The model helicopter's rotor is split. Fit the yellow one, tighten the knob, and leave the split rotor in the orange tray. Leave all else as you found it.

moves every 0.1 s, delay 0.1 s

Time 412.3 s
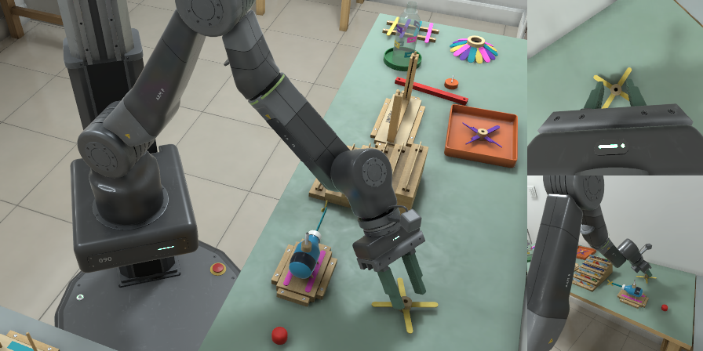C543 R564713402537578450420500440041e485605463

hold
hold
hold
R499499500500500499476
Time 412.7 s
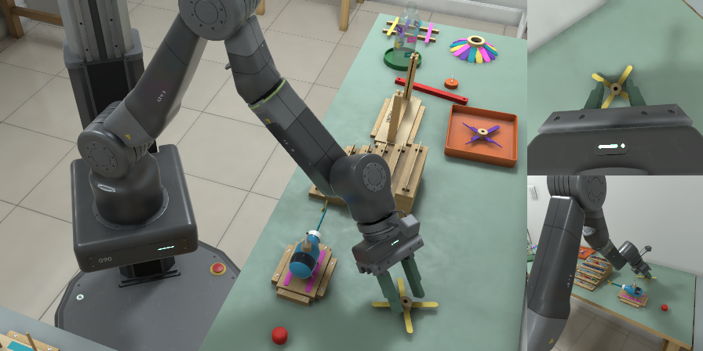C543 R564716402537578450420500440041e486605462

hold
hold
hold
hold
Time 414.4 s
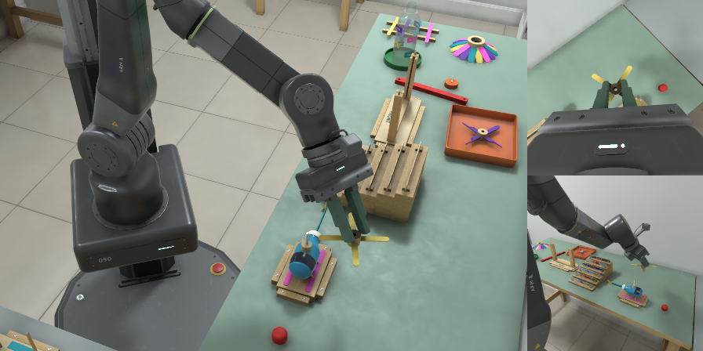C543 R540683411536578449418500443021e451588478

R463489513500501500500
R473501509500501500500
R485508505
R494508502500501500500
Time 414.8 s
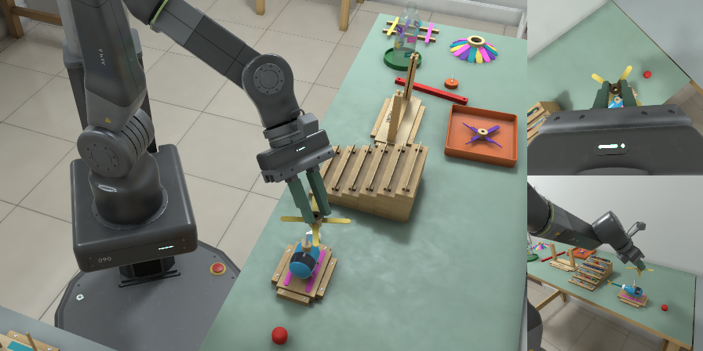C543 R524679417535578448417500444021e435586484

hold
R500502500
hold
hold
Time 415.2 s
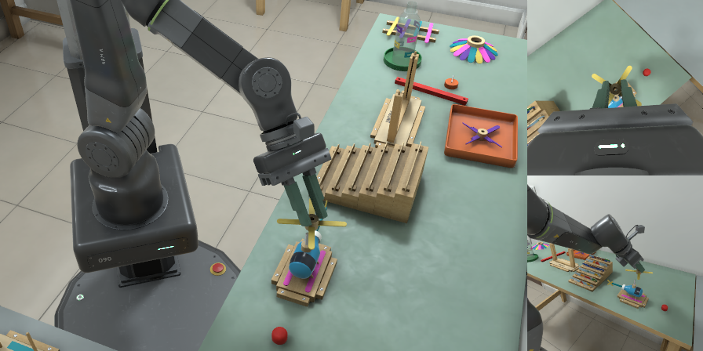C543 R523680417535578448416500445021e434586484

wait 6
R498506504
R497511508
R497513508
R497512506
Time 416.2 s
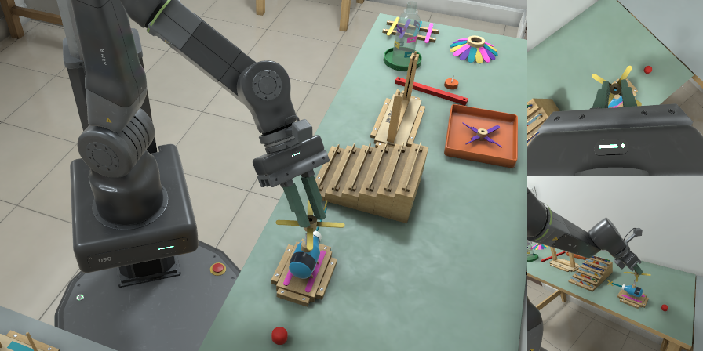C543 R522683420535578447416500445021e435586484

R498510503
R499509501
R499508500
R499509500
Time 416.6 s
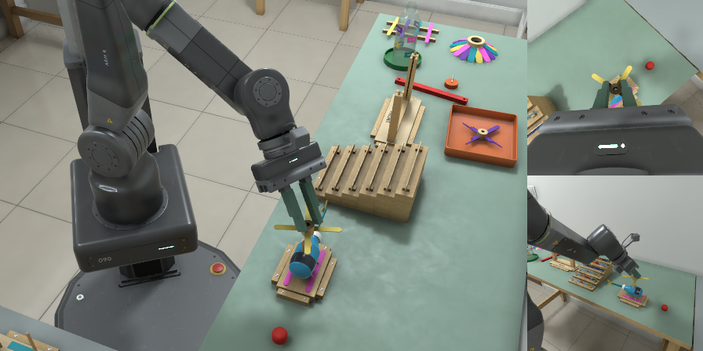C543 R522688421535578447416500445021e437586483

R499512500
R500515500
R500513500
R499509500
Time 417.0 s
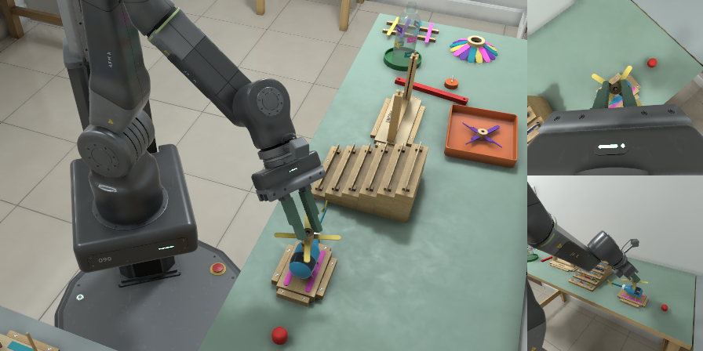C543 R522693421535578447416500445021e441586481

R499504500
hold
hold
R499500500500500500523
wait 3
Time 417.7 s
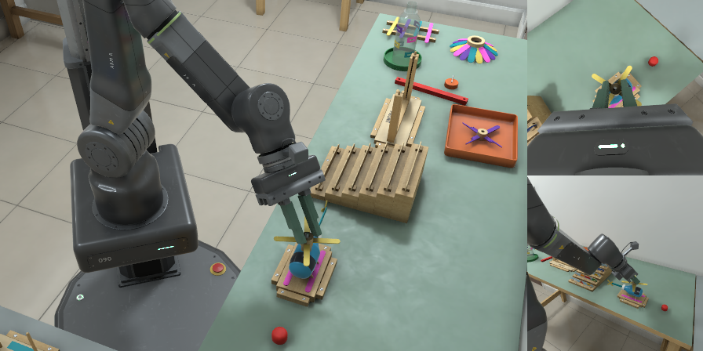C543 R522695421535578447416500445021e443587481

hold
hold
hold
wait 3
R500498500
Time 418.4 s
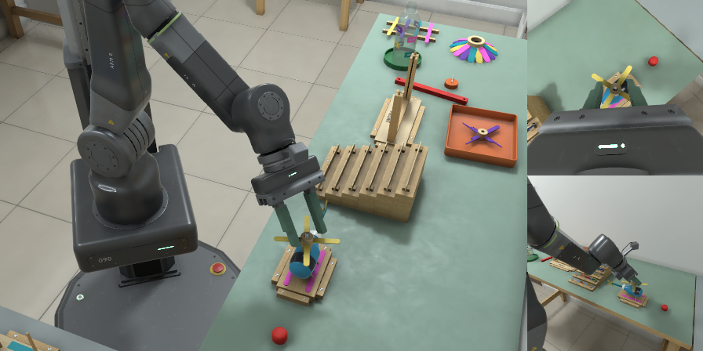C543 R522695421535578447416500445044e443587481

R500492499
R499484498501500501500
R496480493505501503500
R493481488509502506500
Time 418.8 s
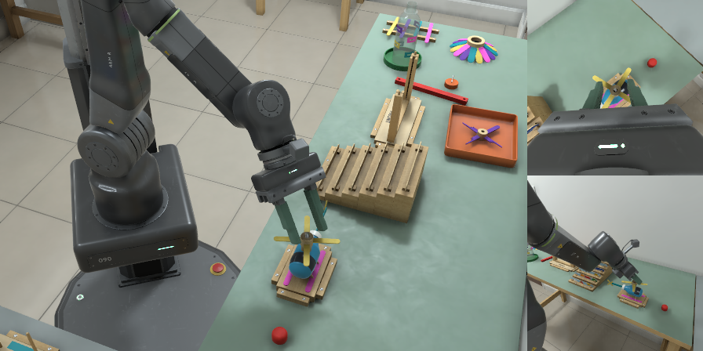C543 R522692420534578448416500445044e440586482

R490490477513503508500
R487500468515503508500
R485510460516502508500
R484515457515502509500
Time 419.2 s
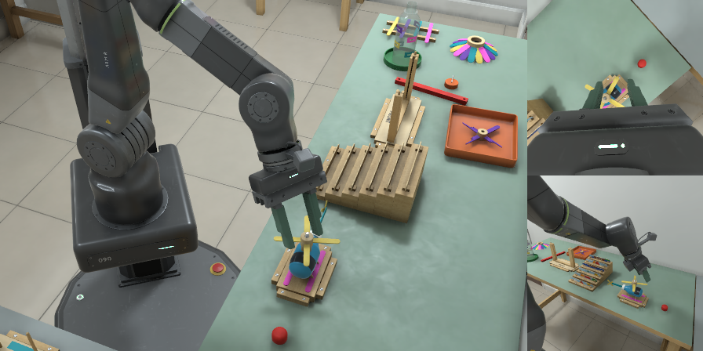C543 R518687411524589461414501448044e441587480

R484521459515503509500
R485526464515503509500
R487531472514502509500
R490532481513502508500
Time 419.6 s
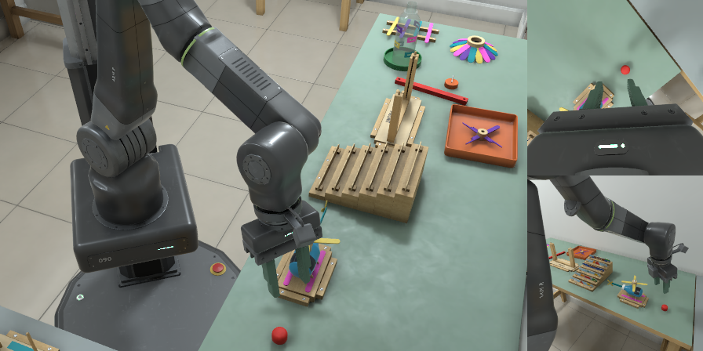C543 R512694396513597480413501451044e455591465

R494528490510502506500
R496522497507502504500
R498514500504501503500
R499508501
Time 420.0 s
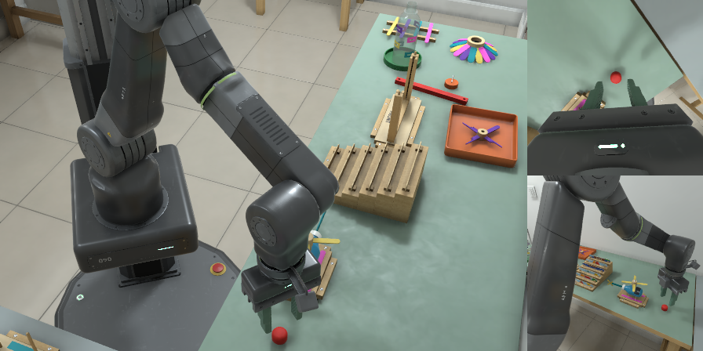C543 R509707388502600497411500454044e464598452

R499503501501500500500
hold
hold
hold
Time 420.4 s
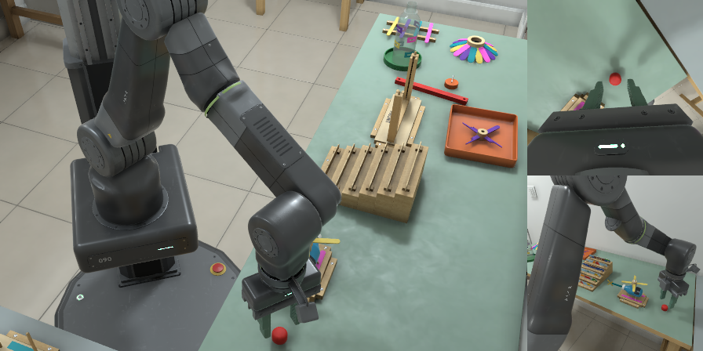C543 R509711388500600500411500454044e466599450

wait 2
R500499501
hold
R499499501
hold
R499499501
R499500501
R499506501
R499513501
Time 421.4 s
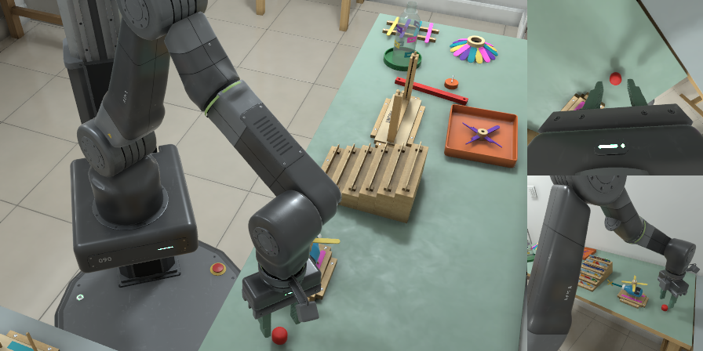C543 R509711388500600500411500454044e466599451

R499517501
R499517501
R499512501
R499507501
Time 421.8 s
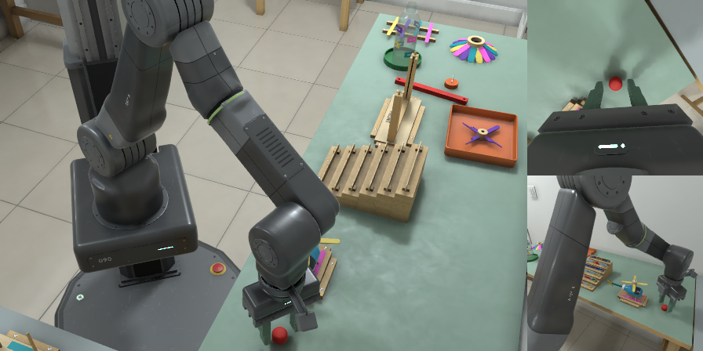C543 R509717388500600500411500454044e468601448

hold
hold
hold
R499499500500500500460
R499499500500500500460
